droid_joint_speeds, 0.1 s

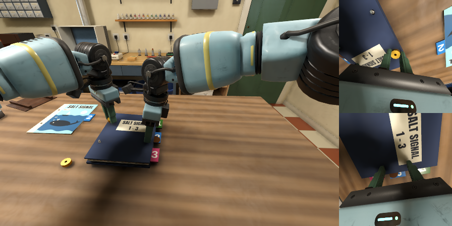R joints 155 5 -124 73 -45 62 148, 594 12 41, 4 21 -98, 99 -14 1, 60. L joints 141 15 -103 54 -73 93 167, 665 147 60, 0 1 -100, 77 64 0, 23. Torso joints 271. Base. Head -7 34. Camera 242 -12 350, 82 -11 -56, -13 -99 0

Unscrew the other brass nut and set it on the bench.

[0.00, 0.00, 0.00, 0.00, 0.00, 0.00, 0.00, 0.46, -0.04, 0.03, -0.01, 0.08, -0.02, -0.06, 0.04, 0.89, 0.000, 0.000, 0.000, 0.00, 0.00, 0.00]
